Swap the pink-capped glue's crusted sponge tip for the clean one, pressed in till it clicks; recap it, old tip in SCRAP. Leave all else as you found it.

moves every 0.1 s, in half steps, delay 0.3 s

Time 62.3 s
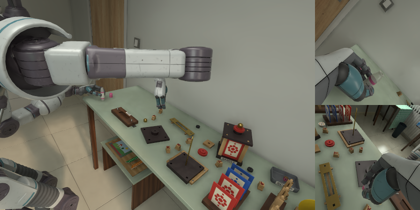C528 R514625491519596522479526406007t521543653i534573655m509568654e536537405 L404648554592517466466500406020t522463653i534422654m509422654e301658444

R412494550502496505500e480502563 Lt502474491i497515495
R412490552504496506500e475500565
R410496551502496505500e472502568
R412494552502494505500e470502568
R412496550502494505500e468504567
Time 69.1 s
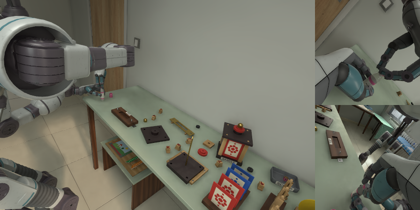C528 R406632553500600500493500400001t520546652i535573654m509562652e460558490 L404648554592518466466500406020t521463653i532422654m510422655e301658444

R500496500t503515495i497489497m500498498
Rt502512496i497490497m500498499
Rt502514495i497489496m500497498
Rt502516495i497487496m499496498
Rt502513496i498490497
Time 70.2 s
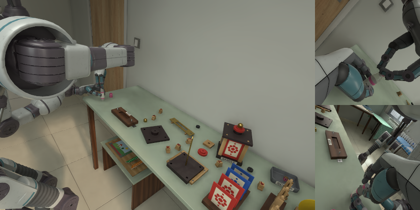C528 R406632553501600500492500400004t521545652i535576655m509564652e460557490 L404648554592518466466500406020t521463653i532423654m510422655e301658444

R500480500500500500500t500492500i499506499m501513502
R501460503t501487500i499508499m501521502
R501454503500496500500t501487500i500509499m500519501
R503460503500488500500t501488501i500509500m500514501
R506460508502476501500t500490501i500510501m500509501
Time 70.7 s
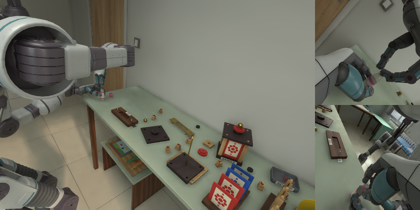C528 R406630553500600500493500400017t520539653i534581655m509573653e461555490 L404648554592518466466500406020t521463653i532422655m510422655e301658444

R507460515503468499500t500489500i500510500m500509500
R509464516503462499500t500493500m500507500
R509468518503460499500i500503500
R511478517503462499500
R509490516503464499500
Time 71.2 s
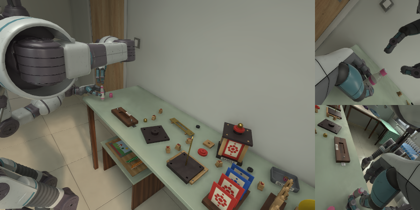C528 R407619555500600501511501401054t521521653i534596655m509595654e459548491 L404648554592517466466500406020t521463653i532422655m510422655e301658444

R509506516501464498500e485482505
R510518519501466498500
R512530521501468498500 Lt503475492i499514495m499512495
R512544521500468500500
R513562524498464499500e484540503
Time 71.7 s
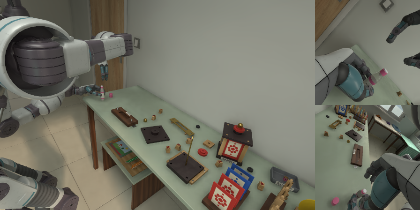C528 R410616560500600502547502412059t521518653i534598655m509597654e455543493 L404648554592517466466500406020t521463653i532422655m510422655e301659444

R514576526498462499500e482556502
R514580526498464499500e485566499
R512574521499468497500e486554497
R507560511501480498500e490540499
R502538505503490499500e497530497
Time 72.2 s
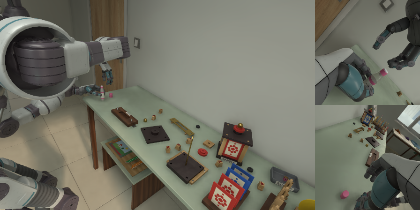C528 R413630566499600500570501429059t521518653i534598655m509597654e451553493 L404648554592518466466500406020t522463653i533423654m510422654e301658444

R502520501e503522497
R500508500
hold
hold
hold
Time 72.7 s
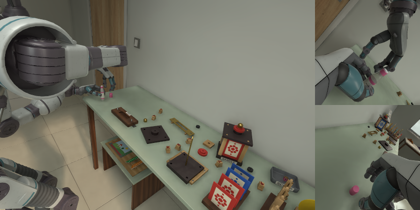C528 R415641568500600500579500439059t521518653i534598655m509597654e449560493 L404649554592517466466500406020t522463653i533423654m510422654e301658444

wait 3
R506520506t500505500i500496500m500497500
R515538512t500507500i500495500m500495500
R517550512i500494500m500495500e486540497
R515548512t500504500i500494500m500495500e486548493
R509552505t500504500i500494500m500495500e485544495
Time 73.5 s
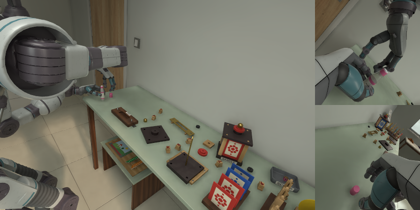C528 R416645569500600500579500438052t521522653i534594655m509594654e448562493 L404649554592517466466500406020t522463653i533423654m510422654e301658444

R504548501i500494500m500495500
R498532499t500504500i500494500m500495500
R497510501501502498500t500504500i500494500m500495500
R500500500500500500500t500504500i500494500m500495500
R500500500500498500500t500505500i500494500m500495500
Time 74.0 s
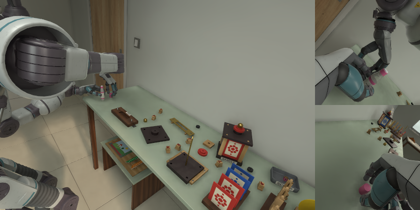C528 R418656571500600499579500438039t521528653i534586655m509587654e444571492 L404649554592517466466500406020t522463653i533423654m510422654e301658444

Rt500505500i500494500m500495500
Rt500505500i500494500m500495500
Rt500505500i500494500m500495500
Rt500501500i500498500m500495500
Ri499499499m500495500
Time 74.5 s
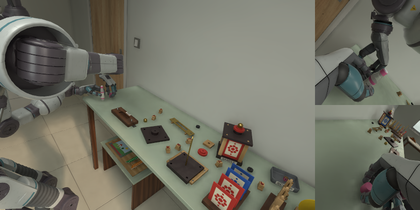C528 R418657571500600500579500439023t522534654i534577655m509579654e444571492 L404649554592517466466500406020t522463653i533423654m510422654e301658444

Rt500504499i499496499m500499500
R500502500500502500500t501510498i499494499m500499499
Rt501512497i499493498m500498498
R500500500
hold
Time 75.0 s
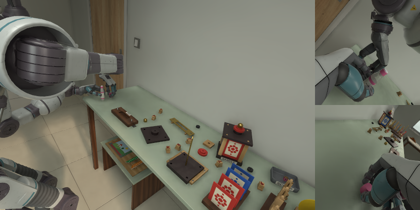C528 R418657571500600500579500438019t521535654i534574655m509575655e444571492 L404648554592517466466500406020t522463653i533423654m510422654e301658444

R500498500
R500490500i499493498m499496499 L500502500
R500480500
R500470500500498500500 L500504500
R499464497500496500500t502511498m500496498
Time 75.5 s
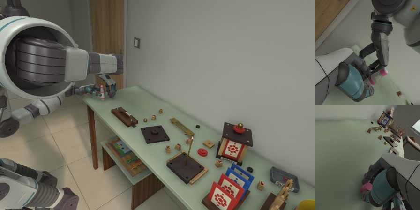C528 R418656571500600500578500438018t521536653i534574655m509576654e444571492 L404649554592517466466500406020t522463653i533423654m510422654e301658444

R496454494502490501500
R495446490502484501500
R493438485502478501500t502512497i498493498
R491434484500474500500t502513496i498492497m500495498
R489434483500472500500
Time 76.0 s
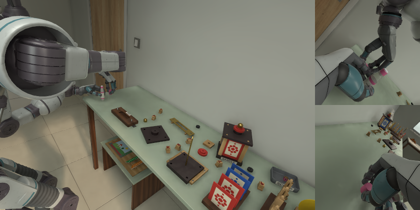C528 R417645569500600501583500444017t521536654i534574655m509575654e451564492 L404649554593517466466500406020t522463653i533423654m510422654e301658444

R491438484503474499500t502513497
R491442484503476499500i499492498
R493448485500476500500
R492456487500476500500
R492462487500476500500
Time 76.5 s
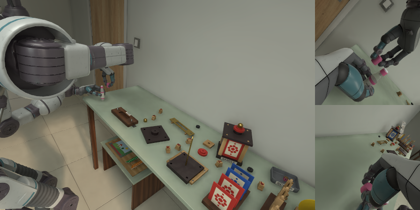C528 R415629565501600504593501464017t521537653i534574655m509575654e461552490 L404649554593517466466500406020t522463653i533423654m510422654e301658444

R490472486500476500500
R490478486499476502500
R491486484497474501500
R491492484498472499500e518470491
R489500483498472499500e510454495
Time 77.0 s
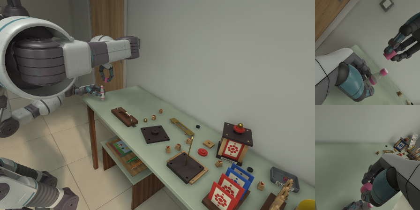C528 R412620562500600504599501484017t521537653i535573655m509575654e467544488 L404649554593517466466500406020t522463653i533423654m510422654e301658444

R489504483498472499500e503444497
R488508481496468501500e504444495
R488510479496466501500e509462493
R490514480496470501500
R493512485498476499500
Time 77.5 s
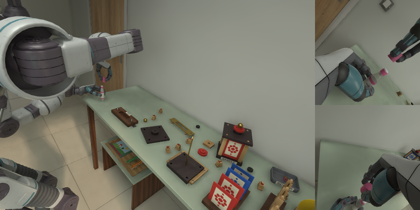C528 R409620556500600502599500513017t521537653i535573655m509575654e469533487 L404649554593517466466500406020t522463653i533423654m510422654e301658444

R496510492498486499500
R499506497500494500500
R497504501
hold
hold
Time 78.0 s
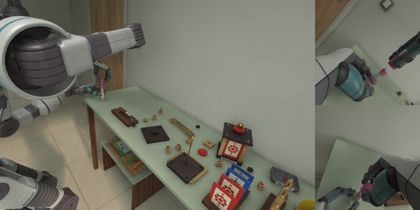C528 R408622553500600500595500530017t521537653i535573655m509575654e471531485 L404649554593517466466500406020t522463653i533423654m510422654e301658444

R500500500
hold
R500506500
R500512500
R501520498
R501522498
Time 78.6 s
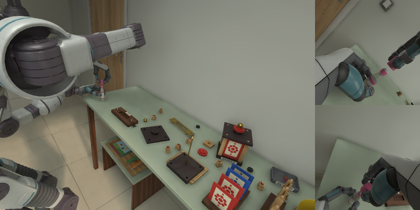C528 R408623553500600500595500531017t521537653i535573655m509575654e471531485 L404649554593517466466500406020t522463653i533423654m510422654e301658444

R500526500
R500526500
R500526500
R502522501
R502520501
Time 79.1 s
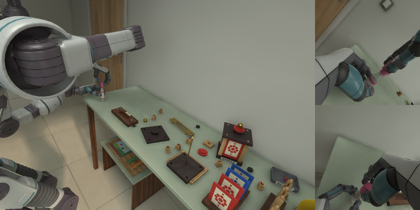C528 R407629552500600500595500531017t521537653i535573655m509575654e471534486 L404649554593517466466500406020t522463653i533423654m510422654e301658444

R502518501
R501510503
hold
hold
R502504501500524500500
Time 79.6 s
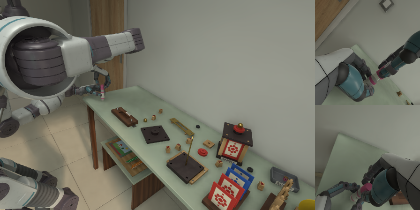C528 R407633553500600500595500531017t521536654i535572655m509574654e470537486 L404649554593517466466500406020t522463653i533422654m510422654e301658444

R502504501500552500500t503514497i498493498m500496499e482560509
R502506501500576500500
R504506499498592499500e461576514
R503506499498600499500
R503506499498602499500e460548511
R503506499498602499500e464524511
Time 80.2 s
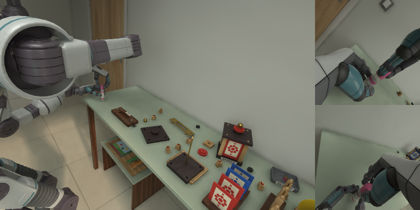C528 R408633552499600501598501482017t521536654i534572655m509574654e465549489 L404649554592518466466500406020t522463653i533422654m510422654e301658444

R503506499498602499500e476520507
R501506498498602499500e491524501
R503506499498602499500e506524496
R503506499498602499500
R502506501499602502500
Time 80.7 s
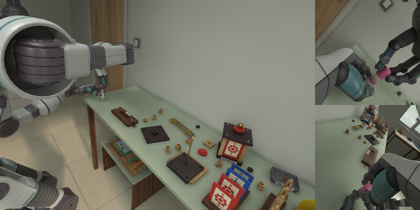C528 R407633552500600501554500416017t521536654i534572655m509574654e458557490 L404649554592517466466500406020t522463653i533422654m510422654e301658444

R502506501499602502500
R502506501499602502500
R502506501499602502500
R502506501499602502500
R504506501499604502500
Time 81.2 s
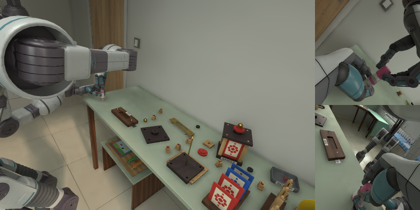C528 R407633552501600500459501409017t521536654i534572655m509574654e469564485 L404649554592517466466500406020t522463653i533422654m510422654e301658444

R504506501501600503500
R504504501501586503500e583506440
R502506501501568503500
R502506501501540503500
R502504501
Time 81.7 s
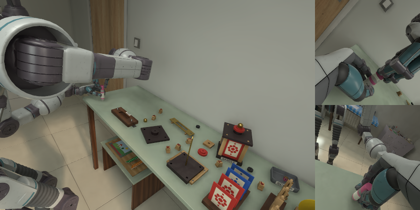C528 R407633552501600499404501473017t521536654i534572655m509575654e490568471 L404649554592517466466500406020t522463653i533422654m510422654e301658444

hold
hold
Rt502507498i499496498m500498499
R502506501500502500500t499500500i500499500m500499500
R502506501500500500500t500499500i500501500m500501500
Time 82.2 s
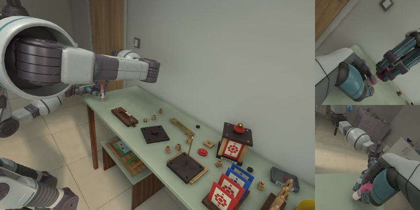C528 R406633552500600500401500490017t521536654i534573655m509575654e495568468 L404649554592517466466500406020t522463653i533422654m510422654e301658444

R502504501500498500500
Rt500499500i500501500m500501500
R502502501500496500500i500501500m500501500
R504502501500476500500t500495500i499505500m500505500
R503500503500452500500t500493500i500512499m500510500
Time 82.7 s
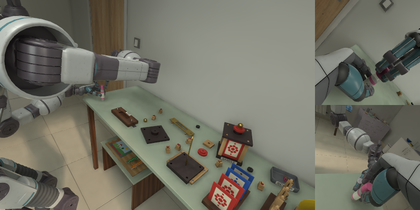C528 R407633552500600500401500489021t521534654i535575656m509577654e495568467 L404649554592517466466500406020t522463653i533422654m510422654e301658444

R501502504500426500500t501496499i499512498m500510500
R497500503499408497500t501500499i500506499m500505500
R497500501499400497500i499500500m500499500
R497498501499398497500
R500498500499398497500t500501500
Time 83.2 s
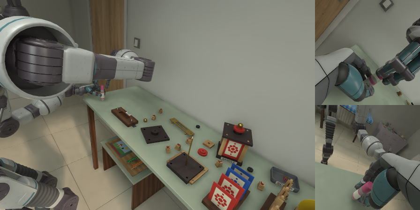C528 R407634552499600500417500444037t521530653i534587654m509587654e483568476 L404649554593517466466500406020t522463653i533422654m510422654e301658444

R498498499499398497500
R499498502501398498500
R497498501501398498500
R498498499501398496500
R500498500501400496500
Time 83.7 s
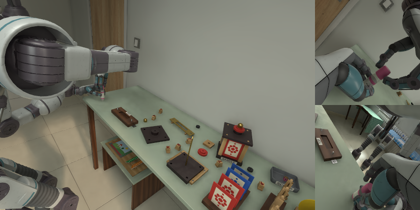C528 R407633552498600500494500400033t522531653i533585654m509585654e462562488 L404649554593517466466500406020t522463653i533422654m510422654e301658444

R500498500501400496500
R500498500501398498500e508472501
R500498500501398498500e524484493
R500500500501398498500e539498486
R502500501502400501500e548494483
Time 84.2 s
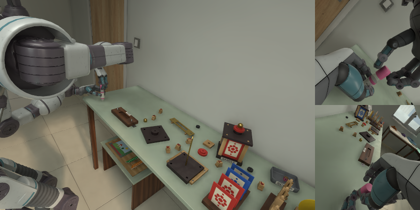C528 R407633552499600500575500434033t522531653i533585654m509585654e458553491 L404649554593517466466500406020t522463653i533422654m510422654e301658444

R500500500502402501500
R500498500502414501500e541430485
R500496500502434501500
R500498500502462501500
R500502500
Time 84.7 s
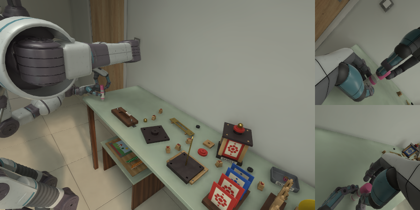C528 R407633552500600499598500520033t522531653i533585654m509585654e469546487 L404649554593517466466500406020t522463653i533422654m510422654e301658444

hold
hold
hold
hold
Rt500502500i500497500m500497500
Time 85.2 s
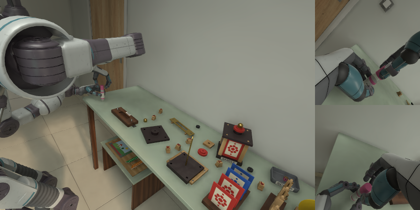C528 R407632552500600500595500531033t522531653i533585654m509585654e472542486 L404649554593517466466500406020t522463653i533422654m510422654e301658444

R500500500500498500500t500504500i500496500m500496500
Ri500496500m500496500
R500500500500500500500t500503500i500496500m500496500
Rt500503500i500496500m500496500
Rt500498500i500496500m500496500
Ri500496500m500496500
